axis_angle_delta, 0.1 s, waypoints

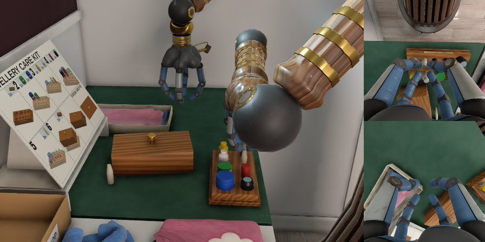R 556 -301 134, 0 0 -100, 9 100 0, 43, tips 0 -31 179, 30 0 179, 0 31 179, -31 0 179. L 367 -46 97, 0 0 -100, -70 71 0, 25, tips 0 22 178, 22 0 178, 1 -23 179, -23 1 179. Base. Camera 491 952 652, 5 -90 -44, -100 -5 -1

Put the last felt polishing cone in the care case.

right position: 0.0 0.0 0.0; gripper: 4.3; index: 0.0 0.0 0.0; middle: 0.0 0.1 0.0; ring: 0.0 0.0 0.0
left position: 2.9 1.1 1.0; rotation: 0.25 0.54 0.81 0.5; gripper: 2.5; thumb: 0.0 0.0 0.0; index: 0.0 0.0 0.0; middle: 0.0 0.0 0.0; ring: 0.0 0.0 0.0
base: 0.0 0.0 0.0
